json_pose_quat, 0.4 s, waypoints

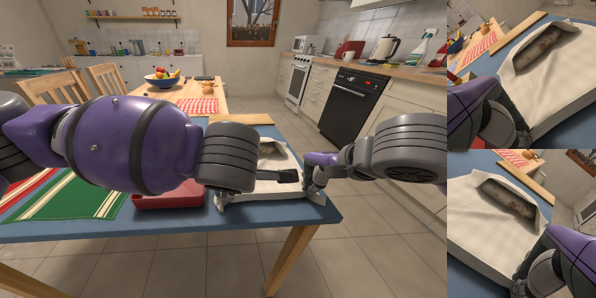R 490 -231 29, 1 0 -100, 100 2 1, 0, tips 13 36 125, 19 49 125, 5 48 126, -13 47 122. L 484 -30 28, 2 0 -100, -100 -2 -2, 0, tips 14 -35 125, 17 -50 125, 3 -47 125, -12 -47 122. Base. Camera 236 -4 333, 82 -4 -57, -5 -100 0
{"right": {"position": [0.490, -0.231, 0.029], "rotation": [0.006, 0.701, 0.713, 0.003], "gripper": 0.000, "thumb": [0.013, 0.036, 0.125], "index": [0.019, 0.049, 0.125], "middle": [0.005, 0.048, 0.126], "ring": [-0.013, 0.047, 0.122]}, "left": {"position": [0.484, -0.030, 0.028], "rotation": [0.005, -0.713, 0.701, -0.005], "gripper": 0.000, "thumb": [0.014, -0.035, 0.125], "index": [0.017, -0.050, 0.125], "middle": [0.003, -0.047, 0.125], "ring": [-0.012, -0.047, 0.122]}, "base": [0.000, 0.000, 0.000]}

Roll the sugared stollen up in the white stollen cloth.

{"right": {"position": [0.482, -0.232, 0.033], "rotation": [0.006, 0.701, 0.713, 0.002], "thumb": [0.018, 0.063, 0.114], "index": [0.019, 0.034, 0.119], "middle": [0.005, 0.042, 0.122], "ring": [-0.013, 0.048, 0.122]}, "left": {"position": [0.476, -0.030, 0.032], "rotation": [0.006, -0.713, 0.701, -0.005], "thumb": [0.018, -0.062, 0.114], "index": [0.020, -0.035, 0.119], "middle": [0.005, -0.040, 0.122], "ring": [-0.012, -0.048, 0.122]}}
